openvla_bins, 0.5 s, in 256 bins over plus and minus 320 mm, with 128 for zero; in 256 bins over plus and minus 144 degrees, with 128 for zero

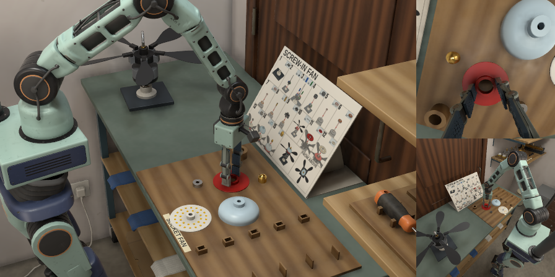R 66 102 1835, 1 84 55, -51 47 -72, 44. Base. Camera 1122, -1 -84 -54

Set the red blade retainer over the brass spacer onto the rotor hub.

122 102 124 128 126 127 64 128 128 128
